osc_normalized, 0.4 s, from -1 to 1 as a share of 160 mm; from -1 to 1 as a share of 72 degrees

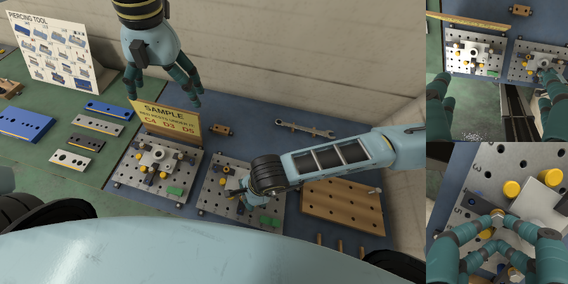R 254 -90 80, 0 0 -100, 93 37 0, 11, tips 19 -13 131, 19 14 131, -19 5 128, -19 -6 128. L 362 143 396, 0 0 -100, 0 -100 0, 112, tips 19 66 131, 19 -66 131, -19 -66 131, -19 66 131. Base. Camera 118 10 653, 48 7 -87, 15 -99 0

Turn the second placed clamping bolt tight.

[-0.085, 0.008, 0.001, -0.002, 0.001, -0.622, 1.00, 0.000, -0.014, 0.011, 0.000, 0.011, 0.010, 0.000, 0.013, 0.009, 0.000, -0.009, 0.009, 0.000, 0.000, 0.000, 0.000, 0.000, 0.000, -1.00, 0.000, 0.000, 0.000, 0.000, 0.000, 0.000, 0.000, 0.000, 0.000, 0.000, 0.000, 0.000, 0.000, 0.000, 0.000]
